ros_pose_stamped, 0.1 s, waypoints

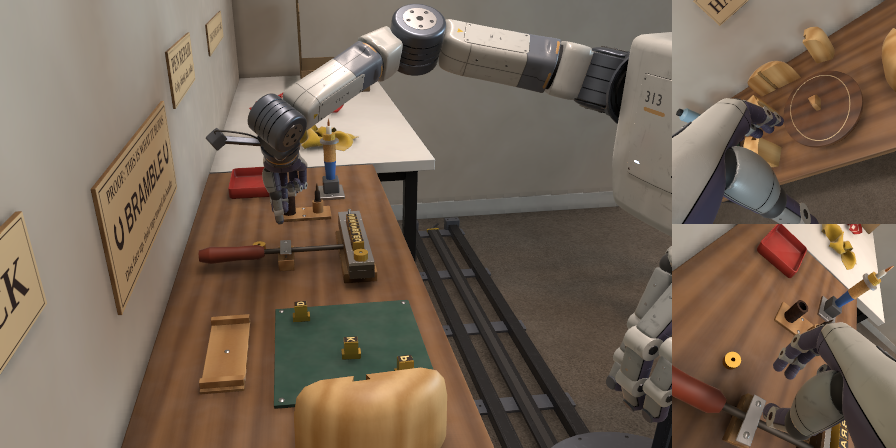R 639 -363 98, -1 0 -100, -23 -97 0, 35, tips 15 22 124, 24 72 125, 6 71 126, -10 41 66, -21 39 59. L 490 400 271, 0 0 -100, -100 0 0, 96, tips 15 12 123, 21 -106 124, 4 -106 125, -13 -107 122, -28 -104 102. Base. Camera 818 654 539, -25 -87 -42, -96 29 -3
right_pose: {position: {x: 0.6389, y: -0.3634, z: 0.0977}, orientation: {x: -0.993, y: 0.116, z: 0.004, w: 0.001}}
right_gripper: {position: 0.0348}
right_thumb: {thumb_x: 0.0146, thumb_y: 0.0218, thumb_z: 0.1242}
right_index: {index_x: 0.0239, index_y: 0.0719, index_z: 0.1255}
right_middle: {middle_x: 0.0061, middle_y: 0.0715, middle_z: 0.1255}
right_ring: {ring_x: -0.0102, ring_y: 0.0406, ring_z: 0.0658}
right_little: {little_x: -0.0211, little_y: 0.0392, little_z: 0.0594}
left_pose: {position: {x: 0.4899, y: 0.4000, z: 0.2708}, orientation: {x: -0.707, y: 0.707, z: 0.000, w: 0.000}}
left_gripper: {position: 0.0960}
left_thumb: {thumb_x: 0.0151, thumb_y: 0.0120, thumb_z: 0.1231}
left_index: {index_x: 0.0211, index_y: -0.1057, index_z: 0.1242}
left_middle: {middle_x: 0.0040, middle_y: -0.1062, middle_z: 0.1253}
left_ring: {ring_x: -0.0125, ring_y: -0.1069, ring_z: 0.1215}
left_little: {little_x: -0.0281, little_y: -0.1044, little_z: 0.1022}
base: {forward: 0.0000, left: 0.0000, turn_left: 0.000}

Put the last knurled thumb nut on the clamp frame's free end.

right_pose: {position: {x: 0.6620, y: -0.3911, z: 0.0877}, orientation: {x: -0.998, y: -0.063, z: -0.001, w: -0.001}}
right_gripper: {position: 0.0349}
right_thumb: {thumb_x: 0.0147, thumb_y: 0.0216, thumb_z: 0.1242}
right_index: {index_x: 0.0244, index_y: 0.0717, index_z: 0.1254}
right_middle: {middle_x: 0.0061, middle_y: 0.0711, middle_z: 0.1256}
right_ring: {ring_x: -0.0104, ring_y: 0.0408, ring_z: 0.0651}
right_little: {little_x: -0.0212, little_y: 0.0395, little_z: 0.0585}
left_pose: {position: {x: 0.4898, y: 0.3998, z: 0.2708}, orientation: {x: -0.707, y: 0.707, z: 0.000, w: 0.000}}
base: {forward: -0.0001, left: -0.0005, turn_left: 0.000}
